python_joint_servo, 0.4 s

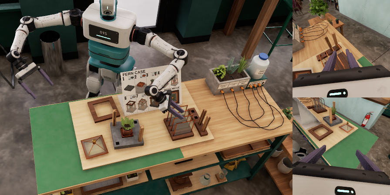R joints 80 59 -83 79 -47 62 -69, 564 -223 200, 20 76 -62, 97 -26 0, 128. L joints 104 67 -115 92 -129 107 120, 429 624 210, -13 78 -61, 99 16 0, 39. Torso joints 401. Base. Camera 1596 608 1600, -65 -12 -75, -30 95 11
right.servo_j([1.403, 1.038, -1.455, 1.374, -0.821, 1.087, -1.210])
right.gripper.move(0.128)
left.servo_j([1.817, 1.175, -2.005, 1.613, -2.258, 1.865, 2.098])
left.gripper.move(0.039)
torso.move(0.401)
base.move(0.000, 0.000, 0.000)

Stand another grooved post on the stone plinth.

left.servo_j([1.797, 1.262, -1.992, 1.421, -2.259, 1.880, 2.083])
